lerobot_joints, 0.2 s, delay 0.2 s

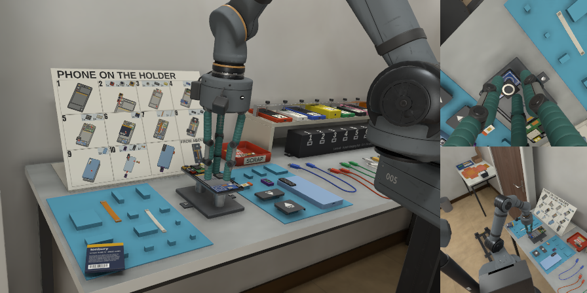R joints -13 72 28 114 -11 44 2, 386 -258 101, 1 -1 -100, 96 29 1, 29. Torso joints 745. Base. Camera 647 439 390, -34 -89 -30, -94 32 10
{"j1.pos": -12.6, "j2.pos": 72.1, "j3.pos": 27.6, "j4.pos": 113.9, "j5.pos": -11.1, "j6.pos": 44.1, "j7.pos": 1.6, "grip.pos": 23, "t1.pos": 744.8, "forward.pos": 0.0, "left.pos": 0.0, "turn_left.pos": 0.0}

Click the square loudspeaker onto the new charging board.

{"j1.pos": -13.1, "j2.pos": 72.8, "j3.pos": 30.4, "j4.pos": 114.5, "j5.pos": -10.0, "j6.pos": 40.1, "j7.pos": 2.5, "grip.pos": 21, "t1.pos": 744.8, "forward.pos": 0.0, "left.pos": 0.0, "turn_left.pos": 0.0}
